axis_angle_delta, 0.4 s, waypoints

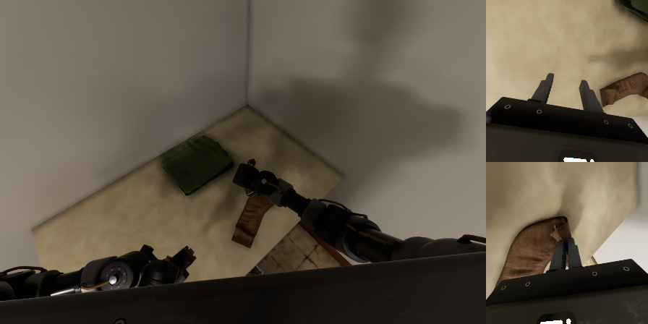R 493 -148 869, 13 -49 -86, 21 -84 51, 7. L 255 178 911, 38 0 -93, 53 -82 22, 51. Base. Head -5 55. Camera 122 -6 1629, 57 -5 -82, -9 -100 0

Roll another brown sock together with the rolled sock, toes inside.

right position: -0.6 1.9 -0.8; rotation: -0.92 -0.29 0.26 13.5
left position: 0.0 0.0 0.0
base: 0.0 0.0 0.0
